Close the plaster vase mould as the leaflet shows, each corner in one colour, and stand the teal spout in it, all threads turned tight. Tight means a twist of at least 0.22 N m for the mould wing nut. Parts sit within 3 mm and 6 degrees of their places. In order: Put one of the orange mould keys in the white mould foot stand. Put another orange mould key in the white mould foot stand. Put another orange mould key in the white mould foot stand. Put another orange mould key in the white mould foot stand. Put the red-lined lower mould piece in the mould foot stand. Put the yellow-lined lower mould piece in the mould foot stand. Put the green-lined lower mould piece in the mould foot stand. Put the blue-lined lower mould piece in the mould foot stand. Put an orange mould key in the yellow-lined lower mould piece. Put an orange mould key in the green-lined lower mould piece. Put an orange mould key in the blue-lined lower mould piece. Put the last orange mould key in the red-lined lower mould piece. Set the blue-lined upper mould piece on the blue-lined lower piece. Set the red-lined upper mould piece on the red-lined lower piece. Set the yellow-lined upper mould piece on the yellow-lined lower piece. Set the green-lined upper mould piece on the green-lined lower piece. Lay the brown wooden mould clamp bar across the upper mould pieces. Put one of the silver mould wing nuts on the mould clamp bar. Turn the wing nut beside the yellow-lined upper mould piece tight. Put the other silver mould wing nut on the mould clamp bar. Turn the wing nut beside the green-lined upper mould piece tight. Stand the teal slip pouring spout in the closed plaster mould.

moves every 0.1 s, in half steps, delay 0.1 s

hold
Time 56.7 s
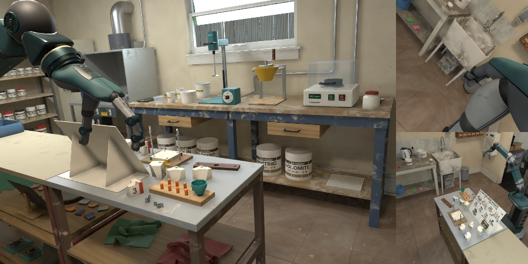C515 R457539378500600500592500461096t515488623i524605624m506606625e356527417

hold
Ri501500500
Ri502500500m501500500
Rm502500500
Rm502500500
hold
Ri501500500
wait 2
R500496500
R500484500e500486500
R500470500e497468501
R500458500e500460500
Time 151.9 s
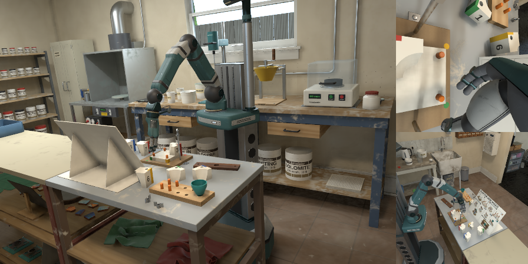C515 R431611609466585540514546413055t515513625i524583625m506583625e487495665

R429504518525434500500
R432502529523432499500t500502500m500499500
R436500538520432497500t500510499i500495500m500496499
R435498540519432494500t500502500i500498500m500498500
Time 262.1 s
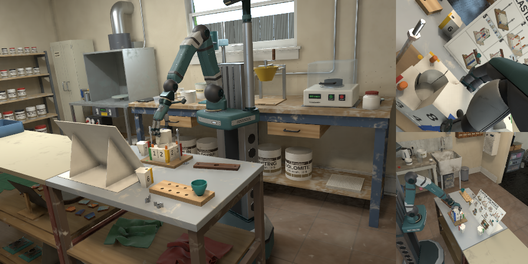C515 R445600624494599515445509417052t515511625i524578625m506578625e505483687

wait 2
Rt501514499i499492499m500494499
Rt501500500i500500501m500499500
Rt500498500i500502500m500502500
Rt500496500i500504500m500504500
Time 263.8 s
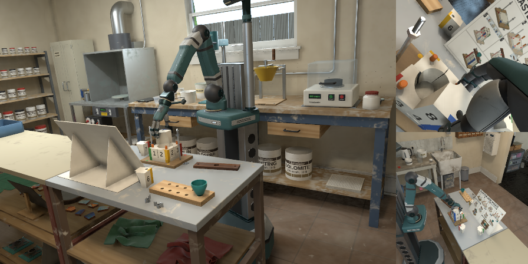C515 R445600625494599515445509417069t516504625i524589626m506589626e505483688

R497466501
R483480502501498503500
R464496508503496506500
R444510515505494512500
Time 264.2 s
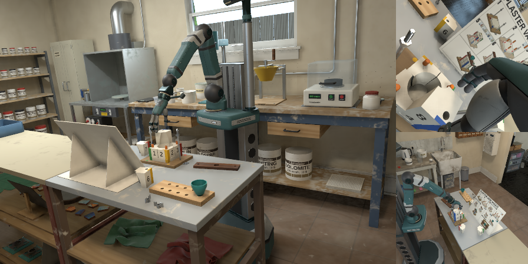C515 R443593625493599515446509417069t516504625i524589626m506589626e508482691

R424522522507492515500
R419532535511490517500t500499500i500501500m500501500
R423536549513490518500
R436540563515488519500m500502500
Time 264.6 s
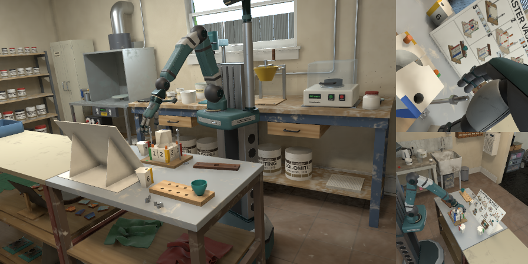C515 R428597630482596520450509414070t516504625i524589626m506589626e500484687

R452544572515486522500m500501500
R465546563515486519500
R476544544511490513500
R487534525507494508500
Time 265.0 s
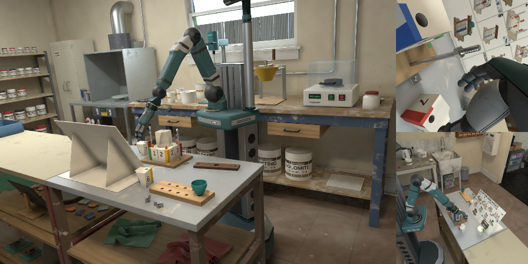C515 R417606643466590527457511410072t516503625i524590626m506590626e492486685

R493516512
hold
R501500503
hold
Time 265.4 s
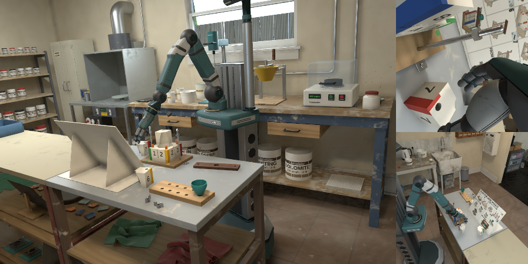C515 R415611646462588529459512410072t516503625i524590626m506590626e488488684

R500502500
R501508503
R501518503
R501530503
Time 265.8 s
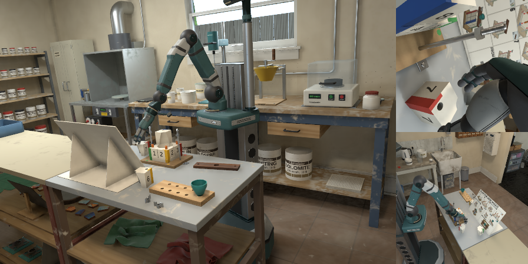C515 R415611646462588529459512410072t516503625i524590626m506590626e488488684

R500538500
R500540500
R500528500
R500512500
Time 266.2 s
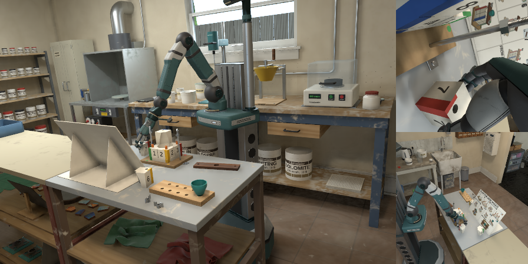C515 R415619646462588529459512410072t516503625i524590626m506590626e482491680

hold
R500500500
Rt500504500i500497500m500495500
hold
Rm500495500
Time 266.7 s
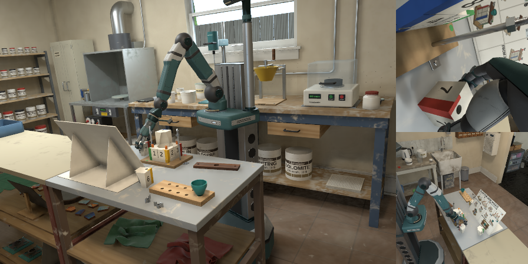C515 R415621647462588529459512410070t516504625i524589626m506589626e481492680

Rt499504500i500497500m500495500
Rm500495500
Rt500503500i500497500m500495500
Rt500503500i500497500m500500499
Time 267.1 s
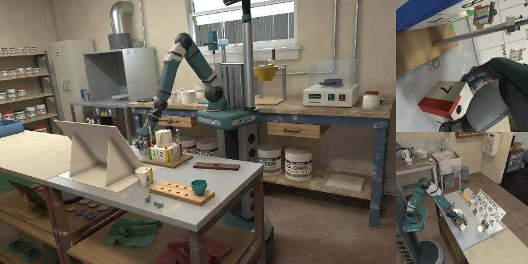C515 R415621646462588529459512410060t515509625i524585626m506583626e481492680

Rt500504500i500496500
Rm500502500
Rt500499500i500500499m500500501
Rt500503500i500499500m500497500
Rt500505500i500498500
Rm500497499
Ri500497500
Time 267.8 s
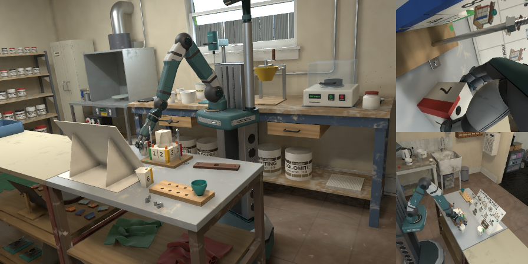C515 R415621647462588529459512410055t515512625i524582626m506581625e481492680

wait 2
R498500499498506495500
R496498498495514488500
R494498499489524483500
R491498500486534479500
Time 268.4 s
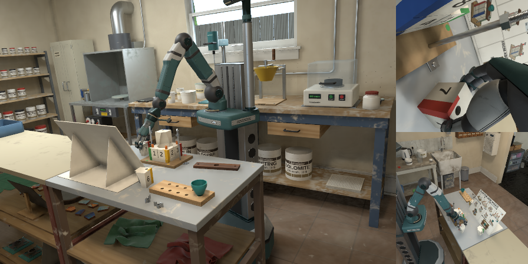C515 R415621646470591529453512413055t515511625i524582626m506581625e481492680

R493498501485538478500
R493498501484540480500
R491498500483542481500
R493500501482542483500t502505499
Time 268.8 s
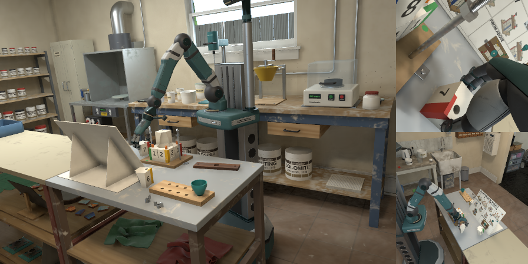C515 R414620646490596524434512426055t514512625i524582626m506581625e480493680

R492500502483540486500
R494500503485536490500
R496500503489524492500
R499500502493514496500
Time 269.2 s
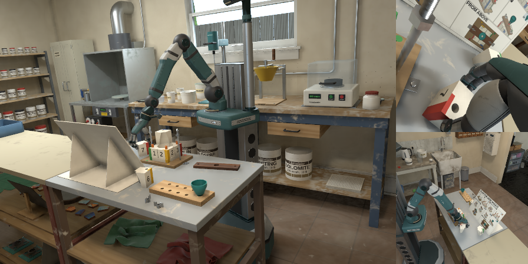C515 R413620646506599512416512447055t516512624i524582626m506581625e478493681

R499500502496506498500
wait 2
R500500500500500500500t499507500i499497500m500496500
Rt500515498i499493499m500492499
Rt501525496i499488498m500488498
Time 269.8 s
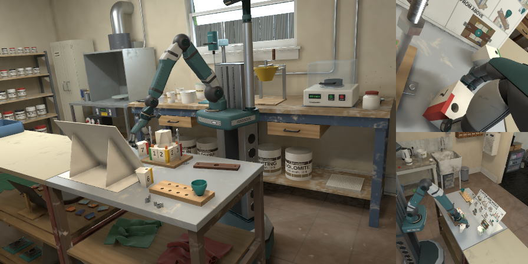C515 R413620646509599508413512452055t516512624i524582626m507581625e478493681

R500496500t501526495i499487498m499487497
R503476499t501527495i499486498m499486497
R510450499
R523424499500496500500m500486497
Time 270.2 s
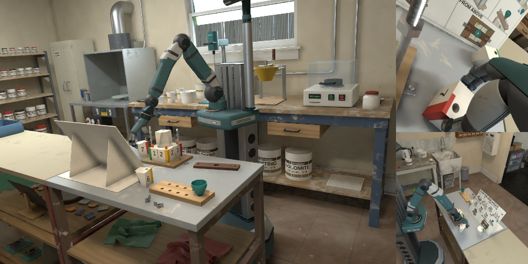C515 R413619646509599508413512452052t515513624i524581625m506581625e479492682

R536410497500494500500
R548408492501494498500
R556412490501492498500
R561416488501490498500
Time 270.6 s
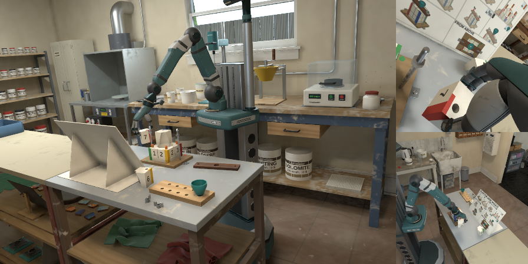C515 R420601645509599509415512449052t515513624i524580625m507580625e495485689

R566420484501488498500
R567430473501484498500
R567444461500482500500
R568468446498478499500
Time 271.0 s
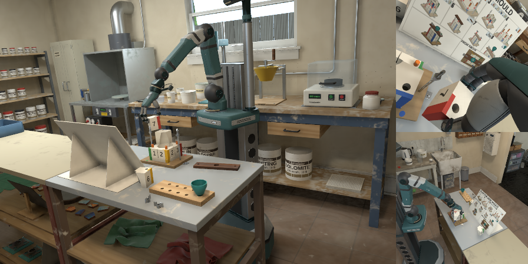C515 R434584642508599510420512441052t515513624i524580625m507580625e513481698

R571486432498474499500
R571498420498472499500
R572502419497472501500
R568502426497474501500
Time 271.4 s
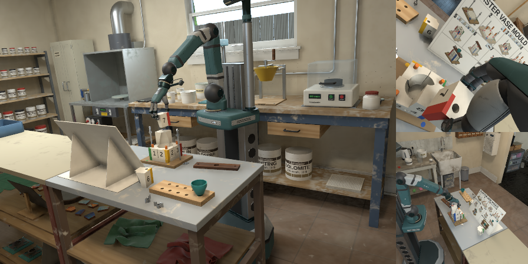C515 R448580629506599511432512428052t515513624i524580625m507580625e518481701

R559504439498478499500
R542510457498486499500
R525514475498492499500
hold
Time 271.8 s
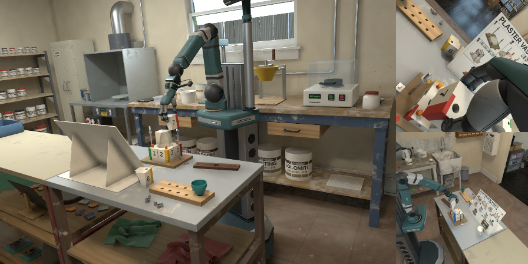C515 R459581617504599510444511418052t515513624i524580625m507580625e516481699

hold
R504500497
hold
hold
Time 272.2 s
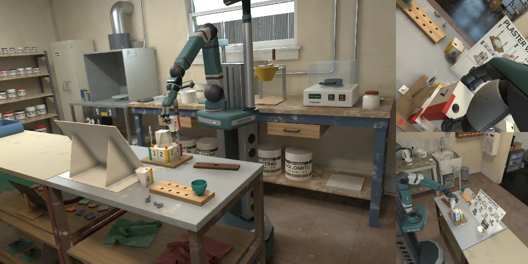C515 R461582616504599510445510417052t515513624i524580625m507580625e515481698

hold
R498502499
R498508499
R498518499
R500528500
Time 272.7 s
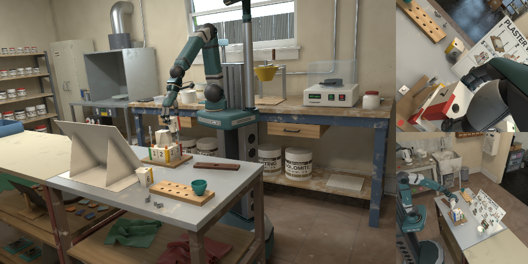C515 R461583615504599510445511417052t515513624i524580625m507580625e515481697

R500534500
R500534500499500502500
R500532500
R499530502
